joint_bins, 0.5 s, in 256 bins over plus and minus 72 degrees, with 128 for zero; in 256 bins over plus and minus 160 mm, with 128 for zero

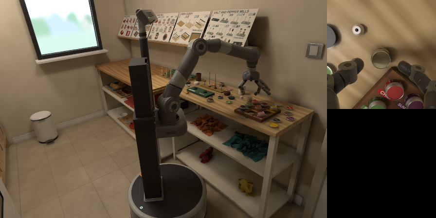R joints -29 31 -19 81 -5 77 7, 666 199 73, 7 11 -99, 93 -37 3, 60, tips 0 -44 176, 30 124 157, 0 40 178, -30 124 157. Torso joints 565. Base. Camera 3 -1243 675, 2 91 -42, 100 -5 -8

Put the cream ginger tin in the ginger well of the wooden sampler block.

128 129 128 129 129 126 129 101 128 128 128 128 128 128 128 128 128 128 128 128 128 128 128 128
